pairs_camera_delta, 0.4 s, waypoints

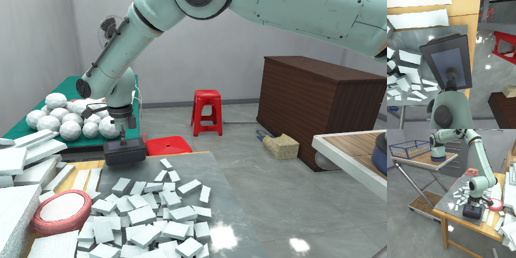R -212 48 773, -2 91 41, -35 -39 85, 0. Camera 447, 2 -91 -41

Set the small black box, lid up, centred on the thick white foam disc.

position x=-11 y=-25 z=-67 rotation rx=+0.3 ry=-19.6 rz=-8.7
